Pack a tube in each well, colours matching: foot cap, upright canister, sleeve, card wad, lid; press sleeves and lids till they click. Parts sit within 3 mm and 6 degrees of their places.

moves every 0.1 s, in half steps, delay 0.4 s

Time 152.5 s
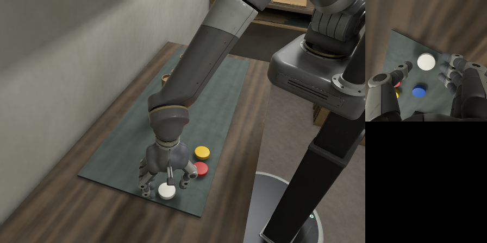C542 R497664366500600500400500492068t500453676i530544678m500545678r470544678e550515388

R500532500t500512500i500488500m500488500r500488500
R500520500t500501500i500499500m500499500r500499500
R500508500t500504499i500498499m500497499r500498499
Rt500507498i500497499m500496499r500497499
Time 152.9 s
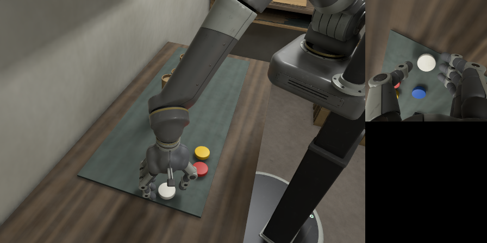C542 R497667365500600500400500492062t500456676i530541678m500541678r470541678e550516388

Rt500509498i500495499r500495499
Rt500507499
Rm500494499
Ri500498500m500493499r500498500
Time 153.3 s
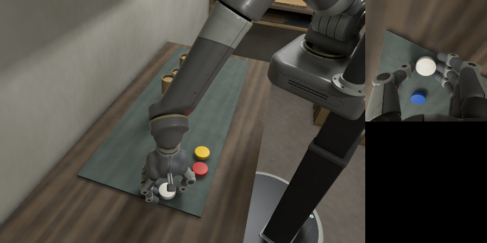C542 R497670365500600500400500492048t500463675i530534678m500535678r470534678e548519387

Rm500492499
Rt500506499
R502496502t500509498i500498500m500490498r500498500
R502478502t500518495i500493499m500486497r500493499
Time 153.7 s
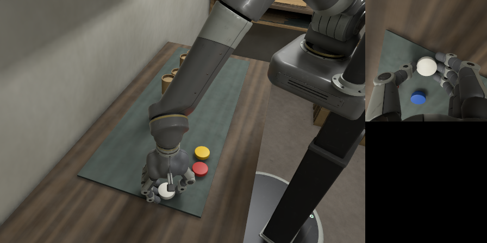C542 R497670365500600500400500492046t500466675i530530677m500535678r470530677e548519387

R499458504t500526491i500489497m500480495r500489497
R500442526i500490497r500490497
R501434555500500502500t500524492i500491498m500472493r500491498
R498432575t500523492i500495499m500470492r500491498
R498434585e520442550
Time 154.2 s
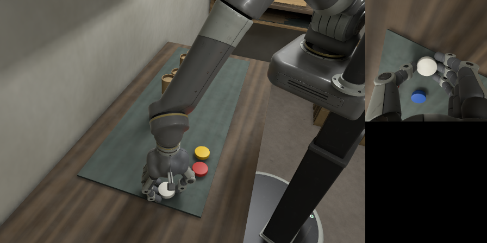C542 R497668366500600500400500492045t500468675i530527677m500536678r470527677e548517388

R500436587502500500500t500524491e522446550
R500438587e521448554
R499440591500500500500e521452556
R497444595500500500500e521456556
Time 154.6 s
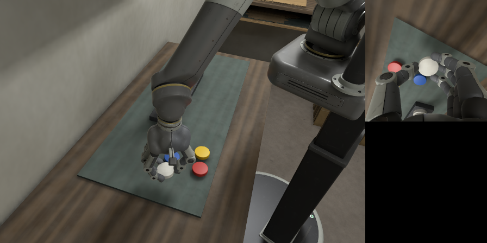C542 R497654376498600499400498492044t500471674i530519675m500538679r470522676e552505396

R497446595
R499446593502500500500
R499448595502500502500
R498452597
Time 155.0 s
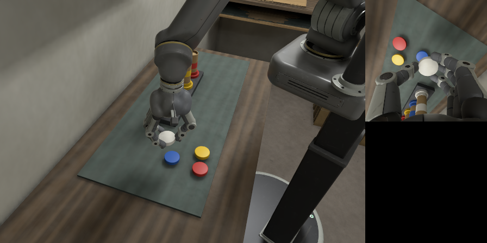C542 R497640396498600499400497492043t500471674i530519675m500538679r470521676e557493409

R498456599
R498462601500500500500
R499472603500500502500
R498484601
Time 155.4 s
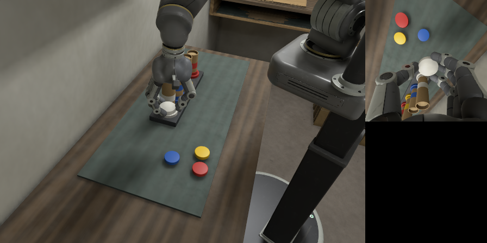C542 R496628417496600499400496492043t500471674i530519675m500538679r470521676e563484422

R498500589
R497512568502500500500
R500518536
R502518511m500469491
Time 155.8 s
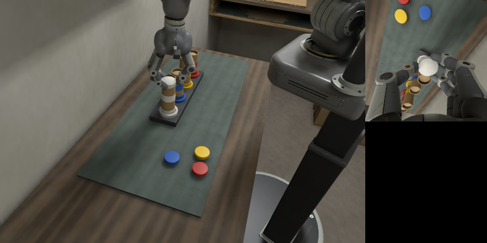C542 R496620440495600499400495492043t500471674i530519675m500538679r470521676e567480433

R500512500
hold
hold
hold
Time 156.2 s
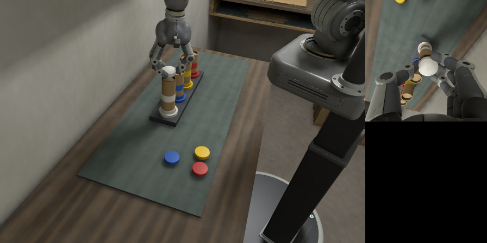C542 R496622455495600499400495492043t500471674i530519675m500538679r470521676e565480439

R502504498
R500508498
R500510498t500523492i500498500
R500512500
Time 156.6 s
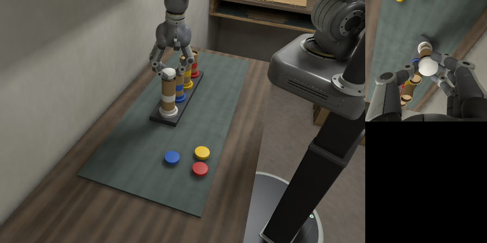C542 R496623455495600500400495492043t500471674i530519675m500538679r470521676e564481439

R502518500
R500524500
R500522500
R502528500t500525491i500496499m500476495r500493498
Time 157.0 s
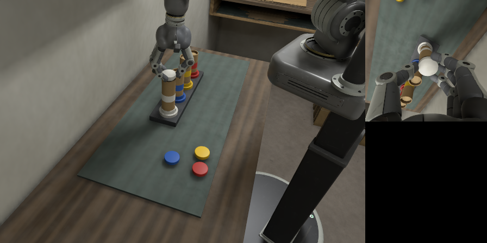C542 R496625454495600500400495492043t500471674i530519675m500538679r470521676e563482439

hold
R502526500
R500526500
hold
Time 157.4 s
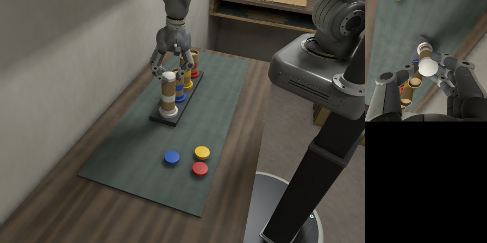C542 R496627454494600500401494492043t500471674i530519675m500538679r470521676e561483439

R500524500t500519494i500497499m500481497r500494499
R500512500t500506498i500499499m500493499r500498499
R500500500t500499500i500501500m500501500r500501500
R500500500t500498500i500502500m500502500r500502500
R500500500t500497500i500503500m500503500r500503500
Rt500496500i500505500m500503500r500504500
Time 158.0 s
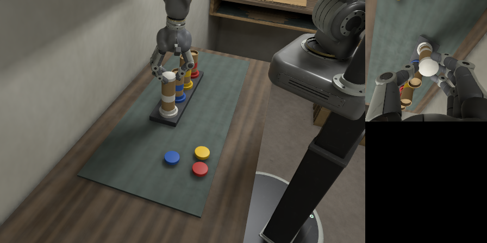C542 R496627454493600500401493492044t500472674i530519675m500539679r470522676e561483439

R500498500t500485501i500522502m500511499r500519501
R500490500i500528502r500525501
R500480500t500488501i500520502m500505499r500518501
R500482500i500508501m500498500r500507501
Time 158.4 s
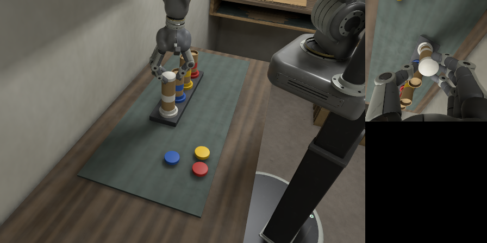C542 R496627454494600500400495492049t500469674i530520675m500542679r470524676e562483439

R498490498500498500500m500494500r500500501
R493496479500496500500i500499500
R487502455500496498500r500499500e492506474
R486516437500496498500e482514465
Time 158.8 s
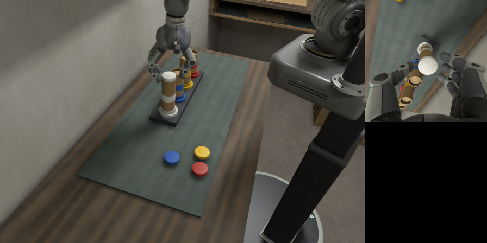C542 R496625454495600500400494492071t500457675i530544678m500551678r470545677e563482439

R488530425500498498500
R495542418
R506550414500500498500
R512556413
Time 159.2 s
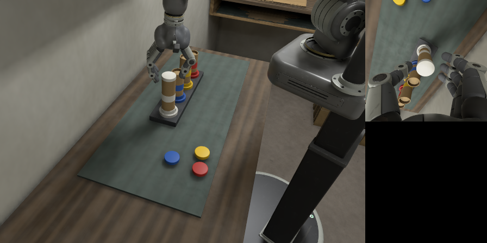C542 R494623450495600499401495490068t500454675i530545678m500546678r470545678e563482436

R514560413500500498500
R516564415498502498500
R516564417
R517566424500502500500
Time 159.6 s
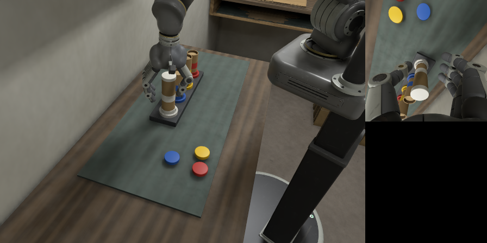C542 R493632432497600500401497489068t500454675i530545678m500545678r470545678e558487427

R518566428500502498500
R516562438
R512554453498502500500
R506540475
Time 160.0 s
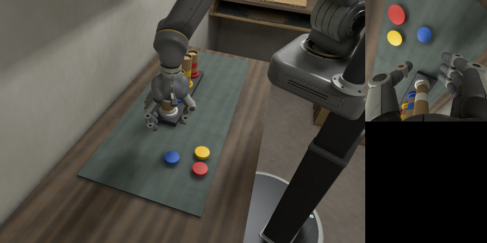C542 R497647413499600500401499490068t500454675i530545678m500545678r470545678e552495416

R503526494
R500512502
R500504502500502500500
hold
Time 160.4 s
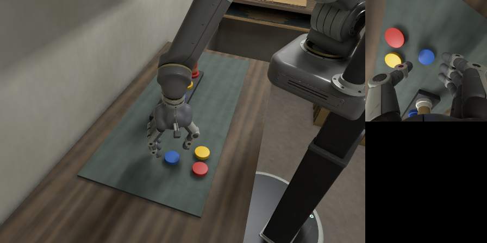C542 R500660399500600500400500492068t500454675i530545678m500545678r470545678e547504406

hold
R500516500t500504500i500496500m500496500r500496500
R502530500t500512500i500488500m500488500r500488500
R500530500i500488500m500488500r500488500
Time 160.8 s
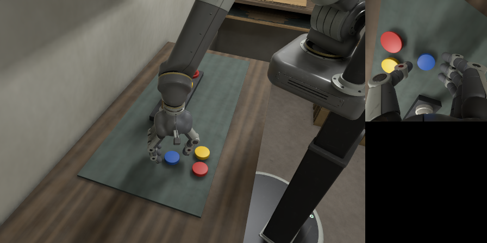C542 R500664398500600500400500492068t500454675i530545678m500545678r470545678e545507405

R500520500t500511500i500488500m500488500r500489500
Rt500502500i500499500m500498500r500499500
R502502500t500504499i500499499m500498499r500499499
Rt500506498i500499499m500496498r500499499
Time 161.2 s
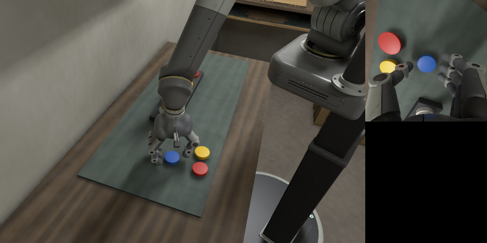C542 R500668398500600500400500493061t500457675i530541678m500542678r470541678e543510405

Rm500495499
Rt500506499i500498500m500494499r500497500
hold
hold
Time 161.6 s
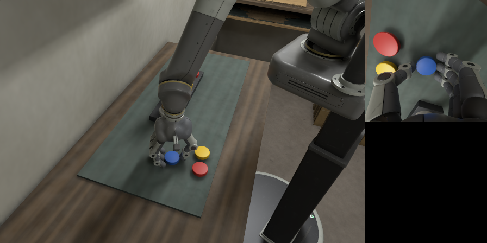C542 R500670398500600500400500493047t500464676i530533678m500535678r470533678e542511405

Rt500506499i500499500m500493499
R500496500t500509499i500497500m500491499r500498500
R500470500t500518495i500493498m500487497r500493498
R501440506t500526491i500488497m500481495r500488497
R500418526m500479495e541440519
R500412551500502502500t500524491i500492498m500473493r500491497
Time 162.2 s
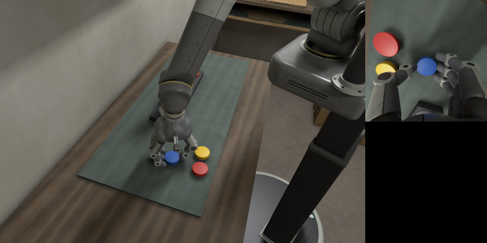C542 R500670398500600500400500493046t500466675i530530677m500535678r470530677e542511405

R500412563i500494499m500469492r500492498
R500414571500504500500
R500416571500506500500
R499418571502506500500
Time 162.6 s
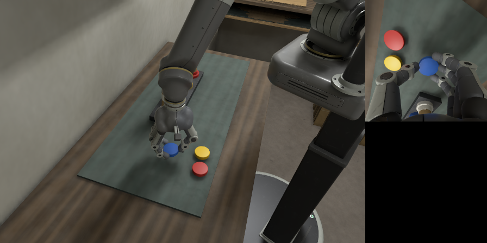C542 R500659400500600500400500493044t500472674i530522675m500539679r470522676e548503407

R500418573502508500500
R500422575500510500500
R501428581500512500500
R502436587502514500500
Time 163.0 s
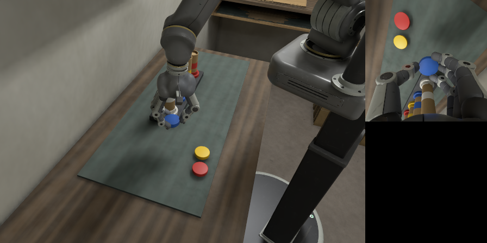C542 R500639415498600499400498495043t500472674i530520675m500539679r470520675e558489418

R503452594502516500500
R504470602500518500500
R503488608500516500500
R505502608502514500500e488504524
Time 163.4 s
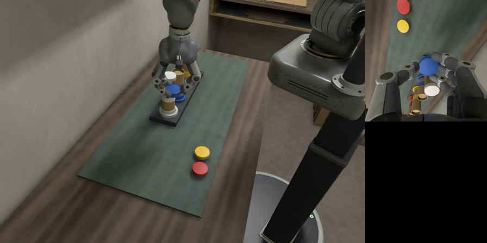C542 R500622432497600499400497503043t500472674i530520675m500539679r470520675e569479428

R507520605502510502500e476510524
R509538595
R510558575502496502500
R508570550502490502500
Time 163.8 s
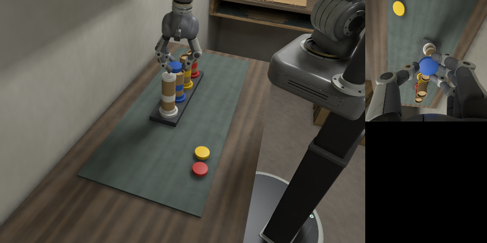C542 R501614454496600500401496515043t500472674i530520675m500539679r470520675e573477436

R506556523502488500500
R503532507502486500500
R500512498
hold
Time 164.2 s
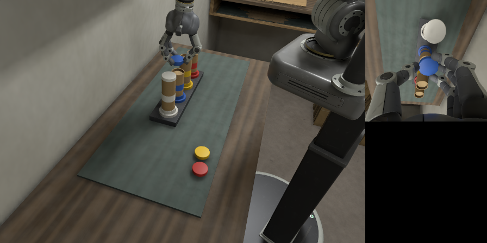C542 R503622475495600500402495518043t500472674i530520675m500539679r470520675e565480443

hold
hold
R502502500
R502506500
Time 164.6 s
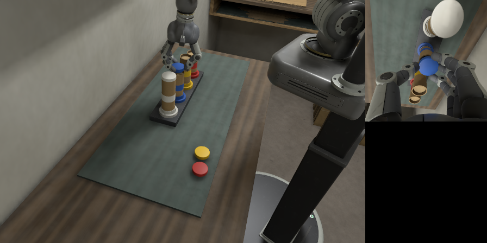C542 R504631478495600501401495510043t500472674i530520675m500539679r470520675e560484447

R502510500
R500514500
R500518500
R500522500
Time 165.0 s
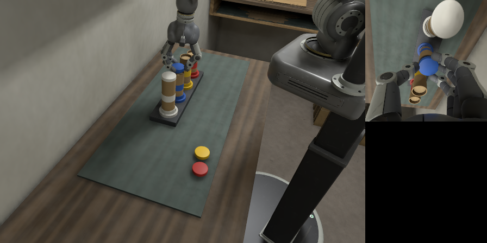C542 R504631478494600501401494510043t500472674i530520675m500539679r470520675e560484447

R502524500
R502528500t500524491m500475495
R500528500
R500528500
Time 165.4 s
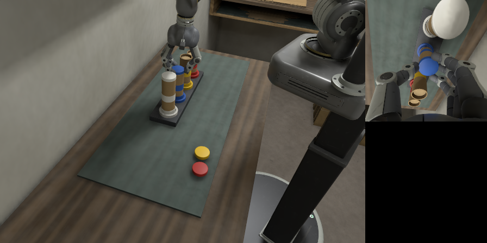C542 R504634478494600501401494510043t500472674i530520675m500539679r470520675e558485448

hold
hold
R500512500t500512496i500497499m500487498r500497499
R500500500t500499500i500499500m500499500r500499500
R500500500t500498500i500501500m500501500r500501500
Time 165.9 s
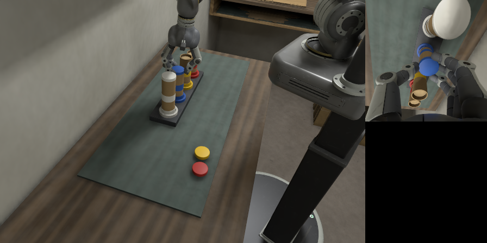C542 R504635478493600501401493510043t500473674i530520675m500539679r470520675e557485448

Rt500498500i500503500m500502500r500503500
Rt500497500i500504500m500504500r500504500
R500498502t500491500i500514501m500507499r500514501
R500490502t500485501i500524502m500513499r500524502
R500478500t500486502i500524502m500508499r500524502
